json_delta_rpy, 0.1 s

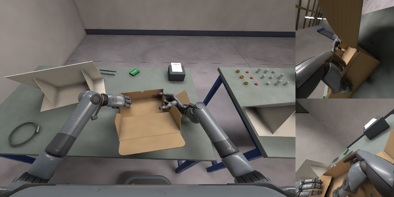R 559 -79 77, 2 99 -10, 100 -2 -5, 61, tips 18 -7 122, 28 96 126, 6 43 75, -13 40 66. L 528 145 64, 39 -15 -91, -6 98 -19, 44, tips 17 -13 124, 26 -73 125, 6 -73 125, -15 -73 121. Base. Head 0 52. Camera 120 1 660, 62 0 -79, 0 -100 0

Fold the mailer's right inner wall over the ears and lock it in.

{"right": {"grip": 0.61}, "left": {"position": {"x": 2.1, "y": 1.9, "z": -2.6}, "rotation": {"roll": 1.7, "pitch": -3.3, "yaw": 0.6}, "grip": 0.41, "thumb": {"thumb_x": 0.0, "thumb_y": -3.5, "thumb_z": 0.0}, "middle": {"middle_x": 0.0, "middle_y": -1.6, "middle_z": 0.0}}}
